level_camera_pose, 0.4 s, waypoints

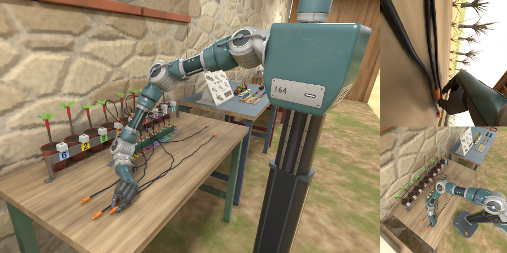R -216 546 615, -38 59 -71, 87 -3 -49, 0, tips 14 37 124, 15 59 127, 6 44 70, -10 40 62, -21 39 56. Base. Camera 558, 2 37 93, 100 -6 0
R446637404462559429587497451000t500500500i500500500m500500500r500500500l500500500 B500500500

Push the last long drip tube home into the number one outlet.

R445636404462560430587497451000t503518493i504477491m500500495r500500495l500501497
